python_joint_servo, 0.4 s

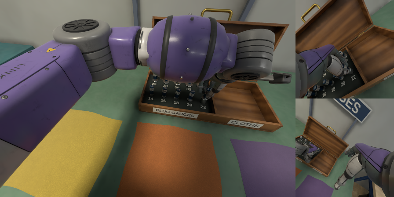R joints 45 118 29 103 -64 87 -156, 390 -352 403, 0 0 -100, 100 0 0, 96, tips 15 -12 123, 21 106 124, 4 106 125, -13 107 122. L joints 121 -1 -90 91 52 -90 89, 509 -155 82, 1 0 -100, -100 7 -1, 7, tips 15 -34 124, 20 -55 126, 4 -56 125, -13 -50 122. Torso joints 363. Base. Head 9 49. Camera 183 12 389, 65 10 -75, 15 -99 0
right.servo_j([0.780, 2.061, 0.500, 1.789, -1.126, 1.516, -2.717])
right.gripper.move(0.096)
right.move_thumb(0.015, -0.012, 0.123)
right.move_index(0.021, 0.106, 0.124)
right.move_middle(0.004, 0.106, 0.125)
right.move_ring(-0.013, 0.107, 0.122)
left.servo_j([2.109, -0.024, -1.563, 1.595, 0.911, -1.563, 1.546])
left.gripper.move(0.007)
left.move_thumb(0.015, -0.034, 0.124)
left.move_index(0.020, -0.055, 0.126)
left.move_middle(0.004, -0.056, 0.125)
left.move_ring(-0.013, -0.050, 0.122)
torso.move(0.363)
base.move(0.000, 0.000, 0.000)
head.move(0.151, 0.850)

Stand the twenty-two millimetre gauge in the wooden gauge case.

right.servo_j([0.781, 2.064, 0.503, 1.783, -1.122, 1.518, -2.720])
left.servo_j([2.115, -0.024, -1.589, 1.595, 0.914, -1.543, 1.563])
left.gripper.move(0.000)
left.move_thumb(0.017, -0.052, 0.118)
left.move_index(0.020, -0.041, 0.120)
left.move_middle(0.004, -0.049, 0.122)
torso.move(0.361)
